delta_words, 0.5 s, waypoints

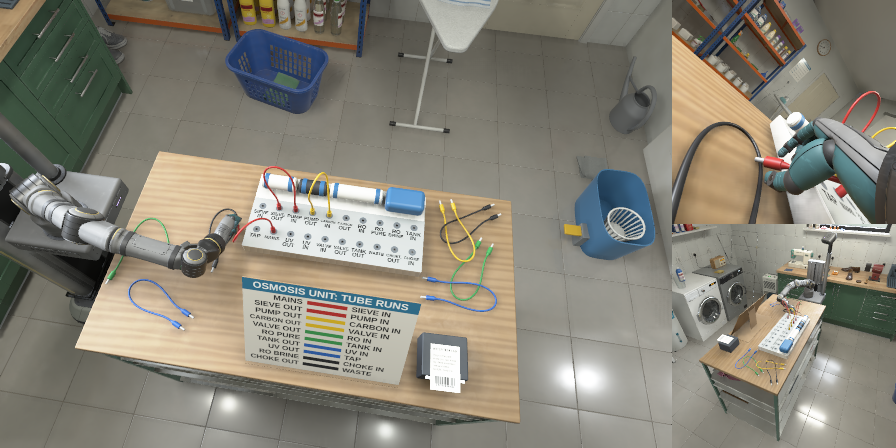R -288 1162 579, 20 88 44, 42 -48 77, 14, tips 13 21 104, 12 58 106, 5 36 62. Base. Camera 1191, 2 89 45, 100 -2 0

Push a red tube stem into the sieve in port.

R right 1 down 1 close 13t500508500i501489500m500500500 B500500500
